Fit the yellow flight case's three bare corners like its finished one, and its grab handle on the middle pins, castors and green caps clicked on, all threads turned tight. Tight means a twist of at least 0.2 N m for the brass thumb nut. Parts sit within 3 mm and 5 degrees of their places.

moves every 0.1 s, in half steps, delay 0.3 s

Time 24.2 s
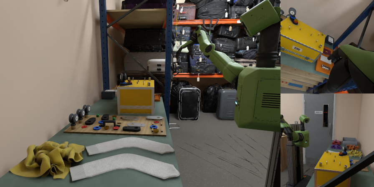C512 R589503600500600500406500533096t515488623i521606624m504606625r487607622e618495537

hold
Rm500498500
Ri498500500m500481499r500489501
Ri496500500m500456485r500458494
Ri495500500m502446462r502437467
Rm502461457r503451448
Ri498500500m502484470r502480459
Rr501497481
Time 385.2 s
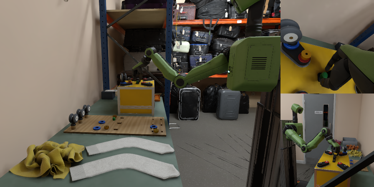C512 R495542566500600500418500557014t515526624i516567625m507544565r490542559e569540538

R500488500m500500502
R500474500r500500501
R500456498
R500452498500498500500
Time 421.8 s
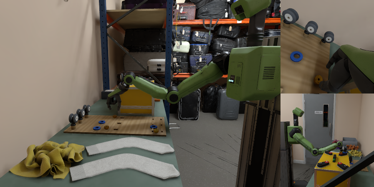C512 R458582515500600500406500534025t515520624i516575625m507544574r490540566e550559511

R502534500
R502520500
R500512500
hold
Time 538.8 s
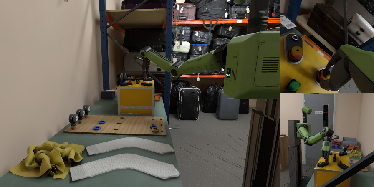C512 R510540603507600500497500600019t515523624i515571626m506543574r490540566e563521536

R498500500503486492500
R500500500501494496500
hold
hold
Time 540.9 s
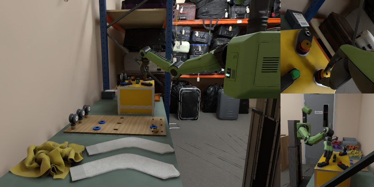C512 R510540603520598505474500596009t515529624i515564625m506544570r490540562e562521536

R504498501498520512500m500500497r500501498
R504498501498526514500
R504498499498528516500m500500497r500501498
R506498499498528516500
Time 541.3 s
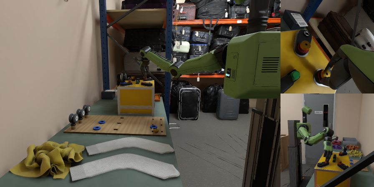C512 R510540603517598504478500598009t514530624i515564625m507544567r490540559e562521536

R506498499500530516500t512541479m500501498r500501499
R506498499500530516500
R507498497500528514500
R507498497500524512500t516542478i507459477r500501500
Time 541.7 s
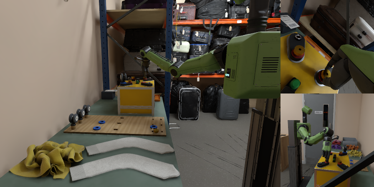C512 R510540603506600500497500600009t509530624i516564625m507544563r490541556e563521536

R507498497501516508500
R501500496501508504500
R500500498t516541478i508459477
hold
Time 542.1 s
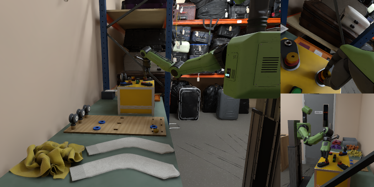C512 R510540603495600501518500598008t508531623i516563625m507545562r490542556e564521537

hold
Rt518541478
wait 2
Rt510523492i503478492
Rt499500500i500499500
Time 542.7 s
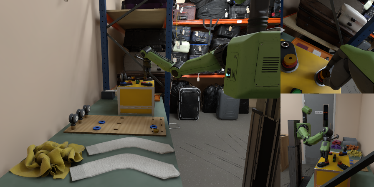C512 R511540603493600501521500598008t509531623i516563625m507545562r490543556e564522537

Rt499499500i500502500
R498500498t500498500i500503500
Rt501497500i500503500
Rt503492500i500506500m500499503r500499502
Rt504494500i500506499m500499507r500499505
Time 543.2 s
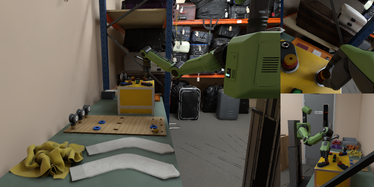C512 R510540603493600501521500598012t508528624i516566626m507545562r490543556e564522537

Rt505497501i500502500m500498507r500498506
Rm500500506r500498506
Rm500500505r500499505
hold
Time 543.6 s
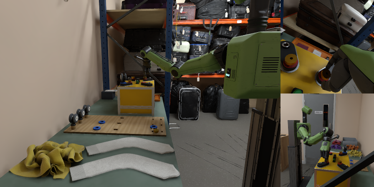C512 R510540602493600501521500598021t512522624i515572625m507543567r490542560e564522537

hold
R500484500500500502500t501500500m500500501
R500468500499498504500
R502460498501498504500
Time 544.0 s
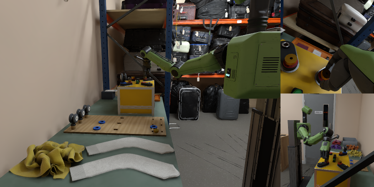C512 R510540602493600501521500598020t514522625i515571626m507543573r490540566e564522537

R502462498501498504500
R502474500
hold
hold
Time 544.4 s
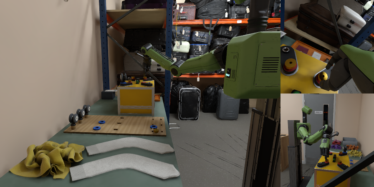C512 R510534602491600502520500598020t515522625i515571626m507543574r490540566e564520537

hold
hold
R498500498500496498500t500501500i499499500
R498502498499490494500
R496504499499484490500i500499500
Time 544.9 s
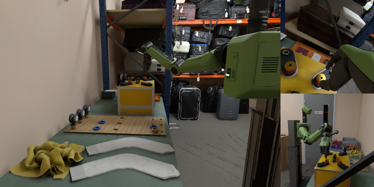C512 R511532602490599502519500598020t515522625i515571626m507543574r490540566e564518537

R496504499500478488500
R496504499500472484500
R496506499501470482500
R496506497501470482500
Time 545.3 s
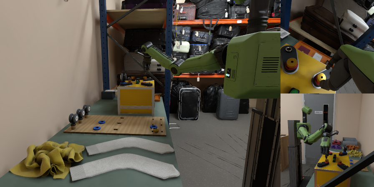C512 R510533602496600500508500600019t515523625i515571626m507543574r490540566e563518537

R496508497501470482500
R496508497503470482500
R496508497505470482500
R496508497507472481500
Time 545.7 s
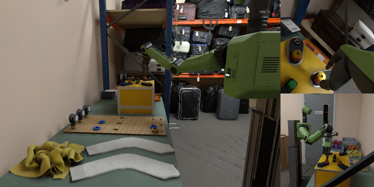C512 R510534602508600501488500599019t515523625i515571626m507543574r490540566e562518537

R496508497507472481500
R496508497507474483500
R496512497506480485500
R498516498506488489500
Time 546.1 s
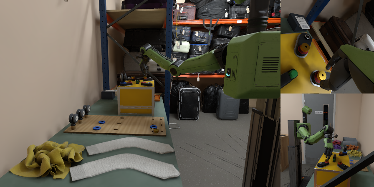C512 R510536602522597508467500594019t515523625i515571626m507543574r490540566e562519536

R500518500503494494500
R500514500
R500508498
R500504498500502500500
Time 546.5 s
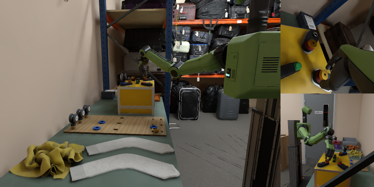C512 R510539602530594516454500589019t515523625i515571626m507543574r490540566e562522536

hold
R500500500500500500500
hold
hold
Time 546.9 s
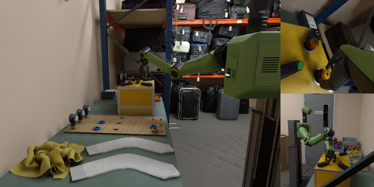C512 R509540602531594516454500589019t515523625i515571626m507543574r490540566e563523536

Rt500505500i500494500
Rt500506500
Rt500506500i500493500
Rt500506499i500498499
Rt500508498i501490497
Rt502524491i504474490m500501498r500500498
Rt504537482i507461480m500500497r500500497
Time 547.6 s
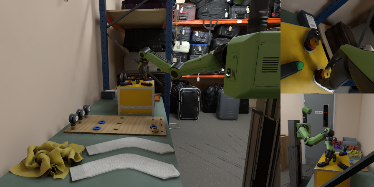C512 R509540602530594516454500589012t515528625i515566626m507543574r490540566e563523536

Rt505541479i509458477m500500497r500500497
Rm500500497r500500497
Rm500500497r500500497
Rm500500497r500500497
R500498500500504502500m500500497r500501497
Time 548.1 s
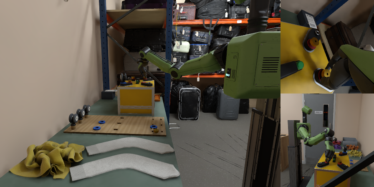C512 R510540602531594515455500589008t516531624i515565625m507543571r490540562e563523536

R502498500497508506500
R502498502494516511500i509458476m500500497r500501498
R502498502494524515500
R504498503493528517500
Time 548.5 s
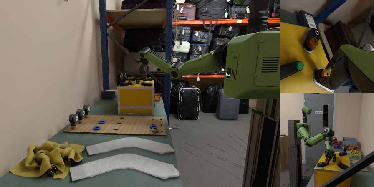C512 R510540602530594515456500590008t515531624i515565625m507544567r490541559e563523536

R504498503495530518500i509458477m500501498r500501499
R506498501495530518500
R506496501495530518500t510541479
R506496501497530518500
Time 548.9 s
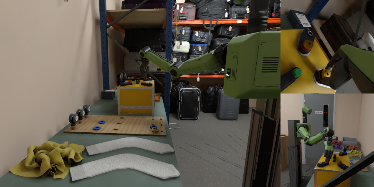C512 R509541602520598506473500596008t512530624i516564625m507544564r490542557e562521536

R508498501499532518500
R510498499500530516500
R510498499500528514500t516541479i508460478r500501499
R508498499501522510500
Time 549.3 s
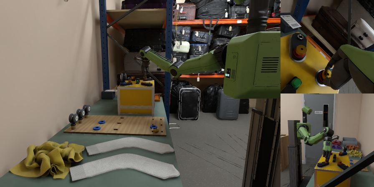C512 R509541602507600501495500600008t508531623i516564625m507545563r490542556e562521536

R508498499499514506500t519540479
R508498499
Rt521541478
hold
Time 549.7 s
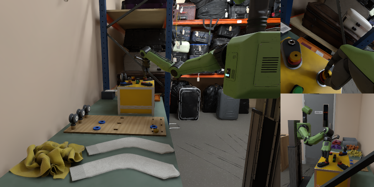C512 R509541602497600501512499599007t505531623i517563625m507545563r490543556e563521536

hold
Rt522542478
R507498497
R512498498t500534481i507461478
R504494488500500500500t493509496i507471482
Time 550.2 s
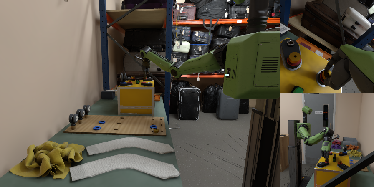C512 R508540603496600501513500599002t521536623i516562625m507545563r490543555e563521536

R499492482t493506498i505475484
R497492479t494500501i504481489m500500501r500499502
Rt490484508i500499499m500498504r500499505
Rt488467512i498517504m499499506r500496507
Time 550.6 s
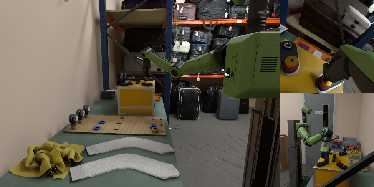C512 R510541604496600500515500599000t528561612i518548620m507545563r490543555e564521537

R500496488t488463512i498521504m499500509r500499507
Ri498520502r500499505
Rt489472506i499509501m500500505r500500503
Rt492483501i500501500m500500502
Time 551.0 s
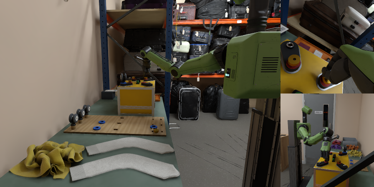C512 R510540603496600501515500599000t524548618i516559624m506543568r490540562e563521537

R502500500t498496500r500500501
Rt501503500
Rt501505500
Rt501504500
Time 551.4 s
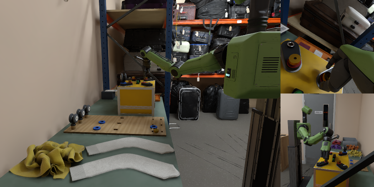C512 R510540602497600500514500599026t514517625i515572626m506543574r490540566e563521536

R498500498
hold
R498488498
R500474500500498502500
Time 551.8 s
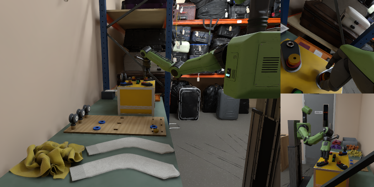C512 R510540602497600500514500599021t515522625i515572626m506543574r490540566e563521537

R502462500501498504500
R502458500501498504500
R500470500499498504500
R500488500
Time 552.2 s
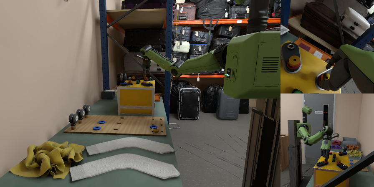C512 R510537602495600500513500599020t515522625i515572626m506543574r490540566e563520537

R500498500500500500500
hold
hold
R500480498502498502500t500499500i500501500
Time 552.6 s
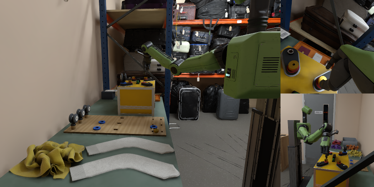C512 R510532602493600500512500599020t515522625i515572626m506543574r490540566e563518537

R500460498501496506500t500497500i500502500
R502452498501496506500
R502456498501496506500
R500474500
R500492500500500502500
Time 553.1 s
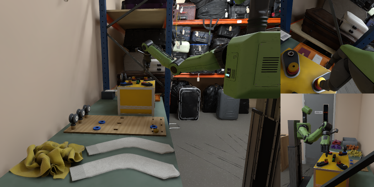C512 R510528602491600501511500599022t515521625i515573626m506544574r490540566e563516537

hold
hold
B500500495
B500500485
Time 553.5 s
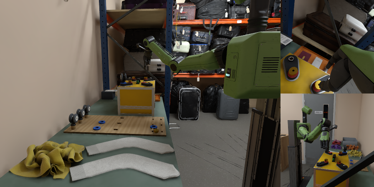C512 R510522602488599501510500600024t515519625i515574626m506544574r490540566e563514538

B500500475
R504500503 B500500477
R502500500 B498500488
B489500499
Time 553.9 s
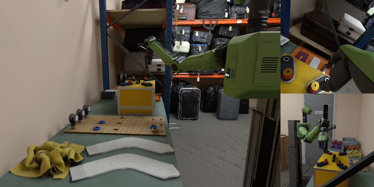C512 R515522605488599502512500599024t515519625i515574626m506544574r490540566e565514539

B474500502
B460500502
B450500500
B445500500
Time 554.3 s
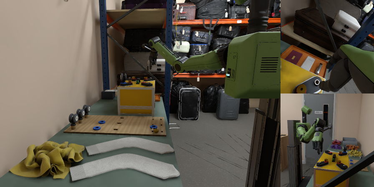C512 R524523608489599502516500599024t515519625i515574626m506544574r490540566e575514541

R500498500 B447500500
B454500500
B466500500
B481500500
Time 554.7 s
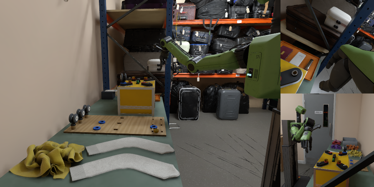C512 R547522607488599502516500599024t515519625i515574626m506544574r490540566e592514540

B495500506
B501500520
R490504497 B502500537
B500500547
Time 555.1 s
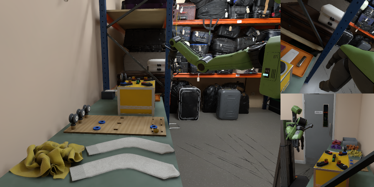C512 R559521606488599502515500599024t515519625i515574626m506544574r490540566e607514539

B500500546
R502498498 B500500533
hold
R503500505
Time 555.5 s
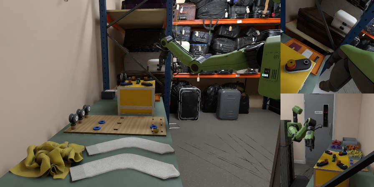C512 R535522591488599500503500600024t515519625i515574626m506544574r490540566e592514531

R505498505
hold
hold
hold
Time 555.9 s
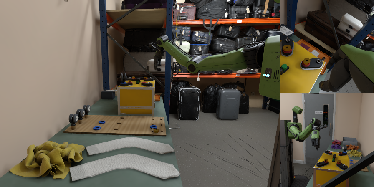C512 R531522588488599500500500600024t515519625i515574626m506544574r490540566e589514529

hold
hold
hold
hold
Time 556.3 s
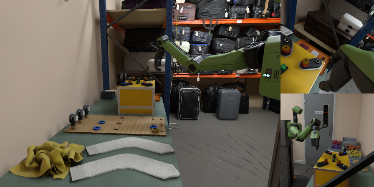C512 R531522588488599500500500600024t515519625i515574626m506544574r490540566e589514529

R492500489502496500500
R479502477502490498500
R462506454505482497500
R449510432507474495500
R441512417509470495500
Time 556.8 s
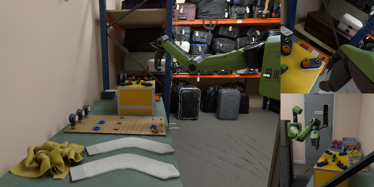C512 R530522588488599500499499600024t515519625i515574626m506544574r490540566e589514529

R442514413507468495500
R446516409507468495500
R451516408507468497500
R455516405507468497500
